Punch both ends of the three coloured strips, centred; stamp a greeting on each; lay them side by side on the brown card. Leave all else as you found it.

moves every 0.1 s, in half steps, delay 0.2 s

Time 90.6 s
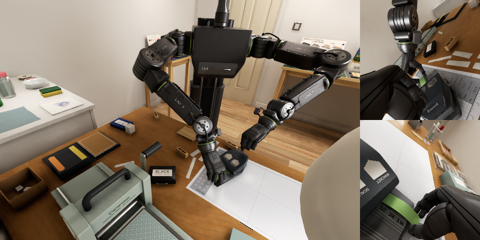C532 R537626354500600500548500412020t512523605i520556605m505556606r492533555l482533550e473541410 L567610377484598490585519549000t518463567i515460604m505463563r491466555l481468550e653537424

Rm500501500
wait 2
Rt501504500i500495500m500496500
hold
Rm500496500
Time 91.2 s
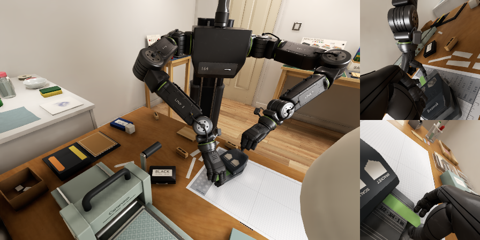C532 R537626354500600500548500412024t512521604i520557605m505558605r492533555l482533550e473542410 L567610377483598490585519549000t518463567i515460604m505463563r491466555l481468550e653537424

Rt500503500m500497500
Rt500501500m500499500
Rr500500499l500500499
Rt500502500i500498500
R502498504
hold
Ri499497499m500498499
Ri499498499
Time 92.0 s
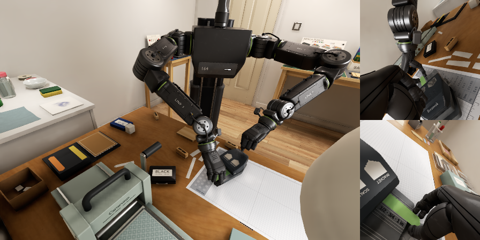C532 R538626354500600500548500412019t513522605i520554606m505554605r492533555l482533549e473542410 L567610377483598490585519549000t518463567i515460604m505463563r491466555l481468550e653537424

Rt500501500i500500499m500501500
Rt500499500i500503500m500503501r500500501l501500501
Ri500504500m500504500
hold
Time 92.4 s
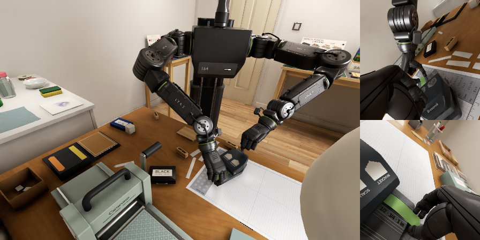C532 R538626354500600500548500412019t512522605i520554605m505555605r492533555l482533549e473542410 L567610377484598490585519549000t518463567i515460604m505463563r491466555l481468550e653537424

hold
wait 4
L502512504
L503524506
L505534507
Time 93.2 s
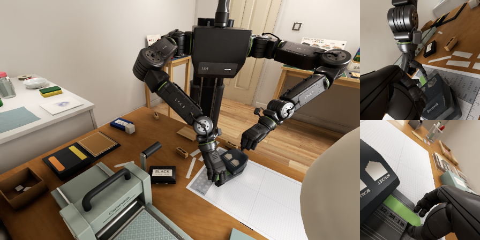C532 R538626354500600500548500412024t512521605i520557605m505558605r492533555l483533550e473542410 L567610377483598490585519549000t518463567i515460604m505463563r491466555l481468550e653537424

L505534507
L503534506i499497501
L502534504
L502538504
